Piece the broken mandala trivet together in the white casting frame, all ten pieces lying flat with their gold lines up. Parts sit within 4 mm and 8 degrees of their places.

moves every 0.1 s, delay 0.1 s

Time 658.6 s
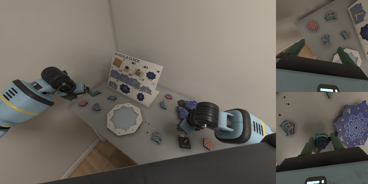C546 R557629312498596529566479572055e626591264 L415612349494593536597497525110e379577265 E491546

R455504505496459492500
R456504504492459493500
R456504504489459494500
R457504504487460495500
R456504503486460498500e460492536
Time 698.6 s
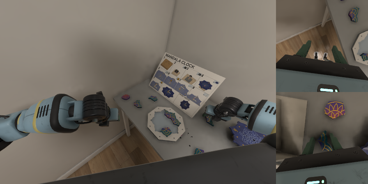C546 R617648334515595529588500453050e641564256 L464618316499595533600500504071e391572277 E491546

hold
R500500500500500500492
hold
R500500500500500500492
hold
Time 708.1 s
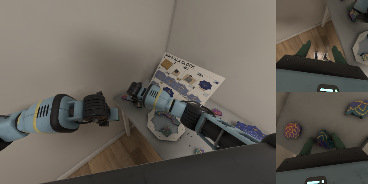C546 R498647366505593535599500487063e559591303 L464618316499595533600500504071e391572277 E491546

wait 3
R500500500500500500492
hold
hold
R500500500500500500492
hold
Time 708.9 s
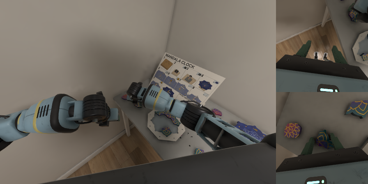C546 R498648366505593535599500487055e559591303 L464618316499595533600500504071e391572277 E491546

R500500500500500500492
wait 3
R500500500500500500492
hold
hold
R500489500499497499500
R501477499498493499500
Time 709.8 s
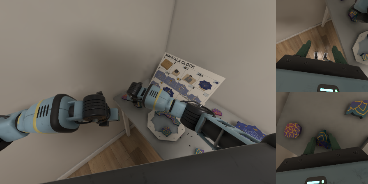C546 R498648366505593535599500487044e559591303 L464618316499595533600500504071e391572277 E491546

R504470494495482498500
R509472488493471496500
R513477483493464496500
R515485480494461496500
R516491478496460496500
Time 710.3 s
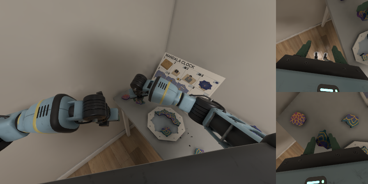C546 R501635362498596529598496519044e569585307 L464618316499595533600500504071e391572277 E491546

R516494478498460496500
R516498477499460496500
R516499478499461496500
R516500478498461497500
R517501478496461498500
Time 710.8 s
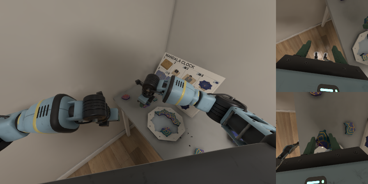C546 R510631349487597519553491584044e586581305 L464618316499595533600500504071e391572277 E491546

R518501477494461500500
R518502477493461503500
R520503476493461506500
R521505475493463508500
R520509477494467509500
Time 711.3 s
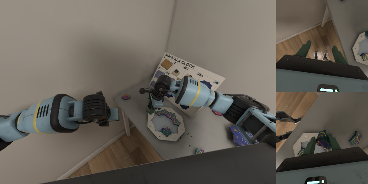C546 R520632336478597497484500599044e599578301 L464618316499595533600500504071e391572277 E491546

R518514480496472508500
R512516487499482506500
R506517494500491503500
R501511498500496501500
hold
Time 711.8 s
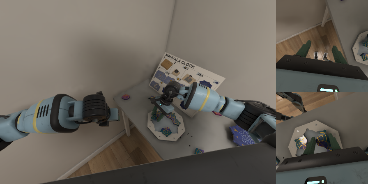C546 R527639328471594480445500584044e606581295 L464618316499595533600500504071e391573277 E491546

hold
hold
hold
R500503501500501500500
R500505501
R500506500500501500500
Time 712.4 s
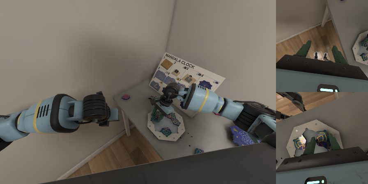C546 R527641328471593480445500583044e606581295 L464618316499595533600500504071e391572277 E491546

R499504500
hold
R500501500
hold
hold
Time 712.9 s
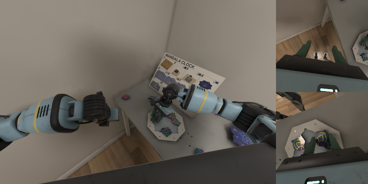C546 R527642328470594480445500584044e606582295 L464618316499595533600500504071e391572277 E491546

hold
R500501499
R500503499
R501505499
hold
R502502500
R501502501
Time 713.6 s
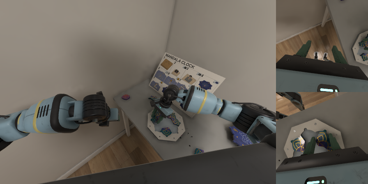C546 R527644327470593480445500584044e606583295 L464618316499595533600500504071e391572277 E491546

R500503501
R499502500
R499502500
R499502500
R500502500
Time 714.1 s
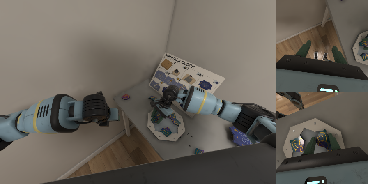C546 R527645328470593480445500584044e606583295 L464618316499595533600500504071e391572277 E491546

hold
hold
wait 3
R500501500500500500514
R500501500500500500506
hold
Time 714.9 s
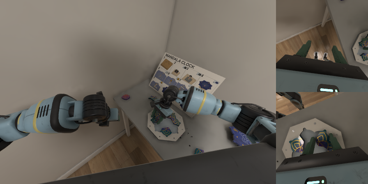C546 R527645328470593480445500584055e606583295 L464618316499595533600500504071e391572277 E491546

hold
R500498500
R500490501500501500500
R500479505501504499512
R500470517505512497500
R499469530508521495500
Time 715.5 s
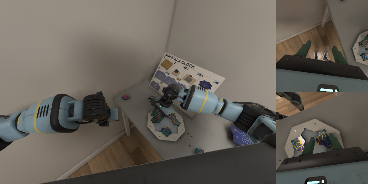C546 R528641329470594482448500585055e606581295 L464618316499595533600500504071e391572277 E491546

R499477542512528494500
R500488549513531494500
R501495553507533498500
R502498554500534504500
R502501554495531509500
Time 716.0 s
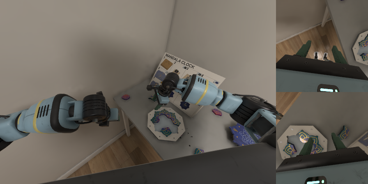C546 R528631348477597509488488598062e602577300 L464618316499595533600500504071e391573277 E491546

R502503551492527511500
R502506545494521510500
R502510536498516507500
R501514523500509503500
R500514511500504501500
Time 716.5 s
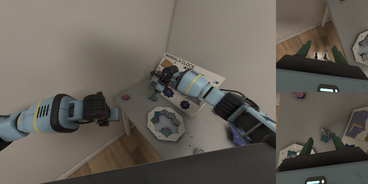C546 R529633376468594514540500592062e590578305 L464618316499595533600500504071e391572277 E491546

R500509503
hold
R500501500
hold
hold
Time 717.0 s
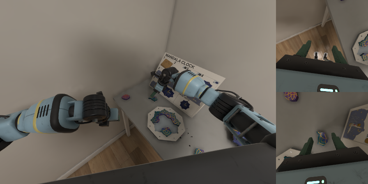C546 R529637379468593515543500590062e587579306 L464618316499595533600500504071e391572277 E491546

hold
R499507498500500500492
R499514497500499500500
R499519497
R499519498
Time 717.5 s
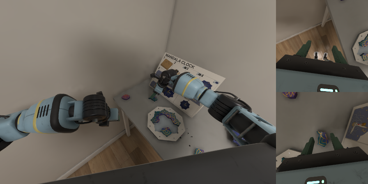C546 R529641378468593515543500590054e587581305 L464618316499595533600500504071e391572277 E491546

R499518498
R500513499
R500507500
hold
hold
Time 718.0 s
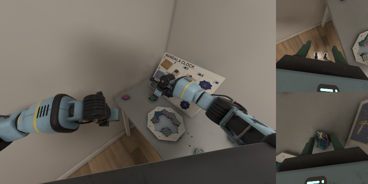C546 R528648378468593515543500590054e585584304 L464618316499595533600500504071e391572277 E491546

hold
R500500500500500500492
hold
R500500500500500500492
hold
R500500500500500500492
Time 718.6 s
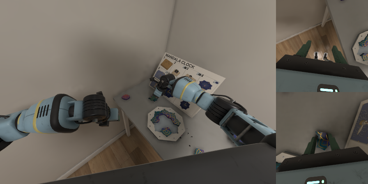C546 R528648378468593515543500590041e585584304 L464618316499595533600500504071e391572277 E491546

hold
R500500500500500500492
hold
R500500500500500500492
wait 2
R500489500
R500477498500502500500
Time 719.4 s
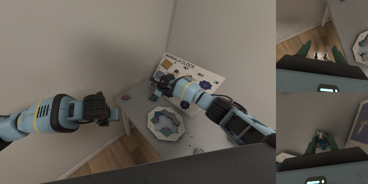C546 R528648378468593515543500590037e585584304 L464618316499595533600500504071e391572277 E491546

R500465491501507498500
R500461480502512496500
R500468468503515495500
R501480458503518494500
R501490451502521496500
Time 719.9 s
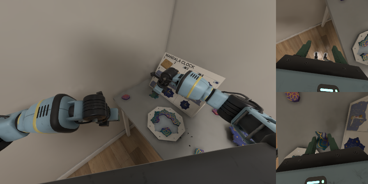C546 R528633372473594521553496584037e596579302 L464618316499595533600500504071e391572277 E491546

R500495447501523499500
R500500444499522502500
R501502444497522505500
R501505444497521506500
R500508445499519505500
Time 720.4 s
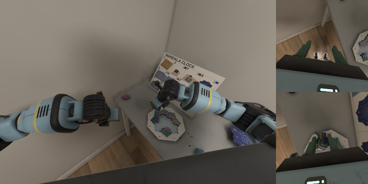C546 R528629341486594530584495555037e606583294 L464618316499595533600500504071e391572277 E491546

R500514454500515503500
R500520465500512502500
R500523479500507501500
R500521491500503500500
R500513499500501500500
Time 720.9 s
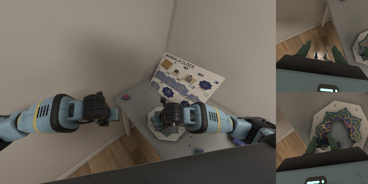C546 R528635320488594533595500532037e610591286 L464618316499595533600500504071e391573277 E491546

hold
hold
hold
hold
R500503499
R500506499500499500500
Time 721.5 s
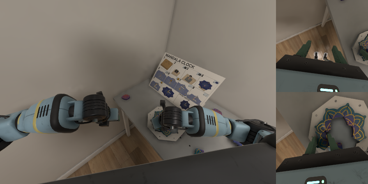C546 R528640319489594533595500531037e609593284 L464618316499595533600500504071e391572277 E491546

R499506499
R500504500
R500503500
hold
hold
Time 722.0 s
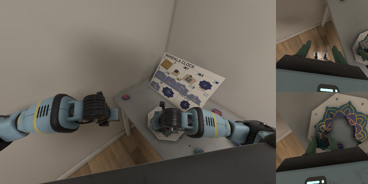C546 R528642319489594533595500532037e609593284 L464618316499595533600500504071e391572277 E491546

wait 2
R500501500
R500503500
R501504500
R502503501
R502502501
R501502501
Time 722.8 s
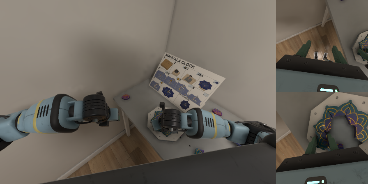C546 R529644319489594533595500532037e610594283 L464618316499595533600500504071e391572277 E491546

R500502500
R500502500
R499502500
R499502500
R500502500
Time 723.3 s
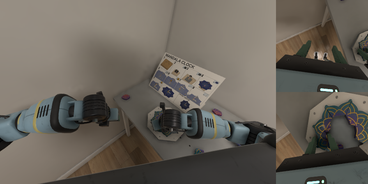C546 R529645319489594533595500532037e610594283 L464618316499595533600500504071e391572277 E491546

R500501500
hold
hold
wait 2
R500501500500500500514
R500501500500500500506
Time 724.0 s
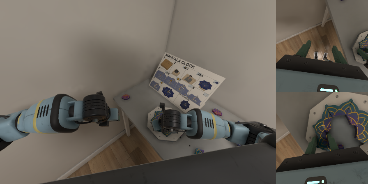C546 R529645319488594533595500532037e610594283 L464618316499595533600500504071e391573277 E491546

hold
hold
R502495500
R506486500
R519479501500502500537
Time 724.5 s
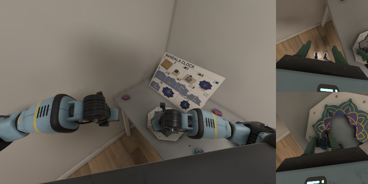C546 R530644319488594533595501532043e610594283 L464618316499595533600500504071e391573277 E491546

R538481501499505500500e531475490
R552487502499507499500e539469481
R558493501499509498500e540467475
R560496501498510498500
R561498501498511497500
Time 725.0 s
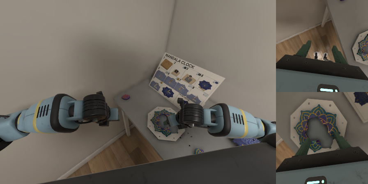C546 R553637320494594533598499520080e626581276 L464618316499595533600500504071e390572277 E491546

R561498501498512496500
R561498501498513495500
R562497503499514496500
R561497505500514498500
R560496507501513499500
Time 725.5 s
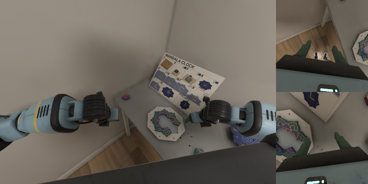C546 R586635321508595530600493497080e640563261 L464618316499595533600500504071e391573277 E491546

R558496509501512501500
R558496513502511503500
R556495518502510503500
R553497524502510503500
R549501531502509503500
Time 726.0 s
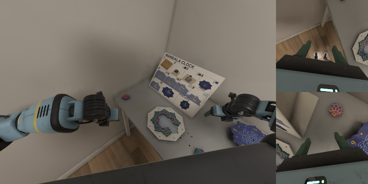C546 R617633328511595531597497476080e645548251 L464618316499595533600500504071e391573277 E491546

R540506535502508502500
R530508535501506500500
R520509532501504500500
R512508525
R506505515
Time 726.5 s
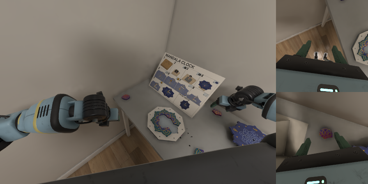C546 R634636344512594531594500465080e643556257 L464618316499595533600500504071e391573277 E491546

R502502506500501499500
hold
hold
hold
hold
R502506498500501500492
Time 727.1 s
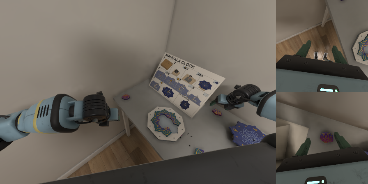C546 R635637348513594532593500464080e641559260 L464618316499595533600500504071e391573277 E491546

R505513496500502500500
R506518495500502500500
R505519496500502500500e499502502
R502517497500502500500
R501512500
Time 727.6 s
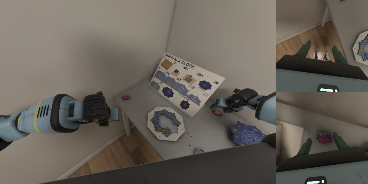C546 R637643346513594531592500461072e641561260 L464618316499595533600500504071e391573277 E491546

R500507500
hold
hold
hold
R500499500500500500492
hold
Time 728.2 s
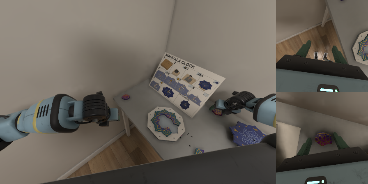C546 R638647346514594531592500460072e640562260 L464618316499595533600500504071e391572277 E491546

R500500500
R500500500500500500492
hold
R500500500500500500492
hold
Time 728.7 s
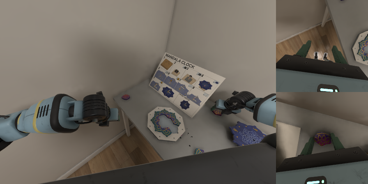C546 R638647346514594531592500460056e640562260 L464618316499595533600500504071e391572277 E491546

hold
hold
R500500500500500500492
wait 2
R499489498500499500500
R496478494500497500500
R487472483499493500500
R477473470498489499500
